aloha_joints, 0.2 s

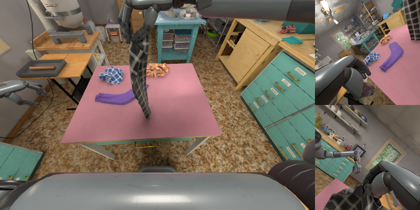R joints 113 68 -97 103 -6 42 112, 460 72 563, -2 45 -89, -3 89 45, 0, tips 15 45 121, 24 58 124, 6 59 125, -13 52 121. L joints -10 45 48 114 79 -89 -27, 425 537 328, 19 -9 -98, -92 33 -21, 30, tips 17 -23 123, 26 -70 125, 6 -70 125, -15 -70 121. Torso joints 640. Base. Head 0 54. Camera 123 0 701, 58 0 -81, 0 -100 0
[-0.169, 0.781, 0.831, 1.981, 1.385, -1.549, -0.474, 0.32, 0.017, -0.023, 0.123, 0.026, -0.070, 0.125, 0.006, -0.070, 0.125, -0.015, -0.070, 0.121, 1.972, 1.186, -1.685, 1.802, -0.105, 0.738, 1.952, 0.00, 0.015, 0.045, 0.121, 0.024, 0.058, 0.124, 0.006, 0.059, 0.125, -0.013, 0.052, 0.121, 0.640, 0.000, 0.000, 0.000, -0.001, 0.950]

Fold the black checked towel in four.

[-0.175, 0.797, 0.882, 1.921, 1.391, -1.555, -0.507, 0.32, 0.017, -0.023, 0.123, 0.025, -0.070, 0.125, 0.006, -0.070, 0.125, -0.015, -0.070, 0.121, 1.985, 1.096, -1.663, 1.776, -0.086, 0.669, 1.977, 0.00, 0.021, 0.071, 0.107, 0.023, 0.038, 0.115, 0.006, 0.049, 0.120, -0.013, 0.052, 0.121, 0.640, 0.000, 0.000, 0.000, -0.001, 0.949]
